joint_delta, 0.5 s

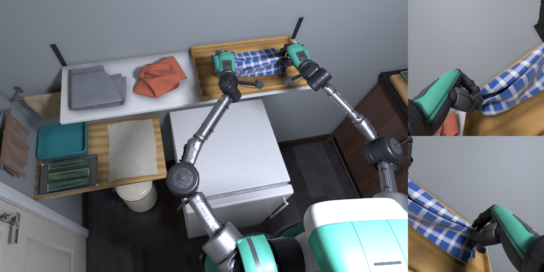R joints 81 29 -61 76 31 -51 42, 723 -122 526, 60 6 -80, 79 10 60, 1, tips 16 40 124, 21 55 125, 4 55 125, -13 51 122, -28 52 109. L joints 98 31 -88 74 40 -43 58, 726 108 523, 59 -8 -80, -80 10 -60, 0, tips 16 -34 124, 22 -49 125, 4 -50 126, -12 -47 121, -28 -49 109. Torso joints 452. Base. Camera -1 372 1360, 45 -13 -88, -19 -98 4

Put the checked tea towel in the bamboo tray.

R512522482532594428468499t500509497i500496498m500497499r500500500l500500500 L509518498532611442430500t500490497i499507497m500503498r500499500l500500500 B500500500
